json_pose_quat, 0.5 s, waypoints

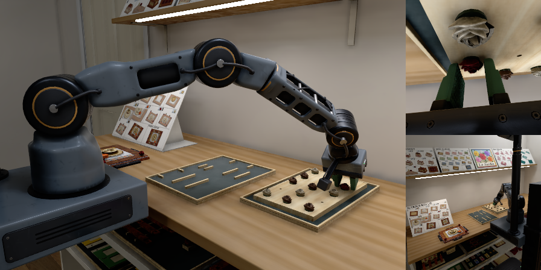R 672 -308 842, 52 9 -85, -17 99 0, 30. Base. Camera -180 -663 1165, 66 71 -22, 73 -68 -1
{"arm": {"position": [0.672, -0.308, 0.842], "rotation": [0.275, -0.081, 0.958, 0.024], "gripper": 0.030}, "base": [0.000, 0.000, 0.000]}

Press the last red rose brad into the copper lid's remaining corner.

{"arm": {"position": [0.672, -0.308, 0.846], "gripper": 0.014}}
